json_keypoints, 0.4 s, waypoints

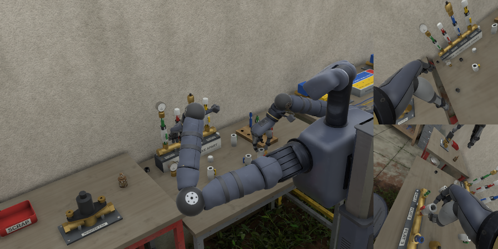R 386 41 158, -1 3 -100, 24 97 2, 17, tips 16 24 124, 15 67 126, 7 45 63, -10 43 56, -22 42 51. L 436 375 285, 0 0 -100, -100 0 0, 96, tips 15 12 123, 21 -106 124, 4 -106 125, -13 -107 122, -28 -104 102. Base. Camera -756 1034 1173, 75 -42 -50, -53 -85 -8
{"right": {"points": [387.2, 37.3, 277.6, 381.2, 22.8, 157.2, 390.0, 58.6, 158.1], "thumb": [15.8, 24.0, 124.1], "index": [15.2, 66.8, 125.5], "middle": [6.5, 45.0, 62.7], "ring": [-9.8, 42.9, 55.8], "little": [-21.9, 41.6, 50.7]}, "left": {"points": [436.4, 374.9, 405.3, 378.3, 374.8, 285.3, 494.3, 374.9, 285.2], "thumb": [15.0, 12.0, 123.1], "index": [21.1, -105.7, 124.2], "middle": [4.0, -106.2, 125.3], "ring": [-12.6, -106.9, 121.5], "little": [-28.1, -104.4, 102.2]}, "base": [0.0, 0.0, 0.000]}

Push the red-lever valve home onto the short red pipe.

{"right": {"points": [386.0, 40.9, 291.3, 380.7, 20.9, 171.3, 390.6, 61.7, 171.4], "thumb": [14.8, 21.4, 124.1], "index": [15.3, 72.6, 125.5], "middle": [6.5, 44.0, 72.5], "ring": [-9.7, 40.4, 63.4], "little": [-22.0, 40.7, 56.4]}, "left": {"points": [436.5, 375.1, 405.1, 378.4, 375.0, 285.1, 494.4, 375.1, 285.0]}}
